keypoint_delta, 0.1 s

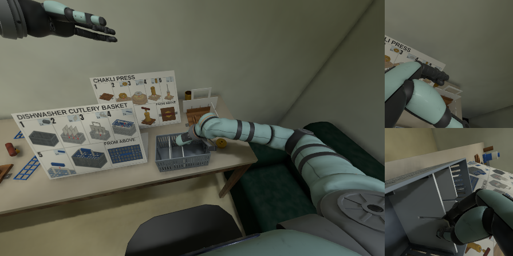R -42 498 330, -13 90 43, -96 1 -30, 0, tips 12 33 105, 18 45 105, 3 44 106. L -176 71 325, 94 22 27, 34 -40 -85, 81, tips 13 10 103, 18 -89 104, 3 -89 105. Base. Head -12 46. Camera 1435, 1 76 65, 100 -1 0

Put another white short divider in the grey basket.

R499504500505500501497500499t499509497i499495498m500496498 L500500500 B500500500
